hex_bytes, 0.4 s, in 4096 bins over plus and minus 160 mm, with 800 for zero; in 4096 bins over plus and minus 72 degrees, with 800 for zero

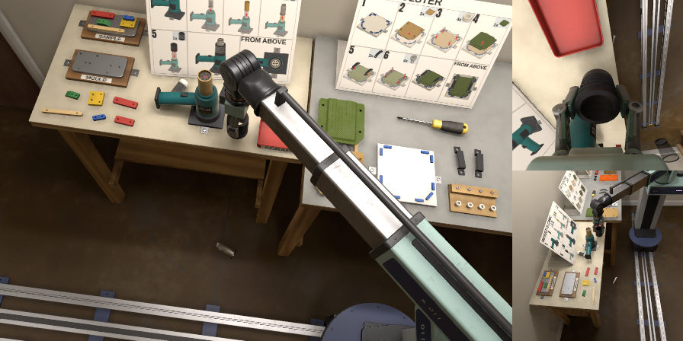R 23 980 561, 1 100 -1, -32 -1 -95, 57. Base. Camera 1860, 7 92 39, 100 -7 0

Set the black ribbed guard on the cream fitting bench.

7F38038428008008007FD800800800
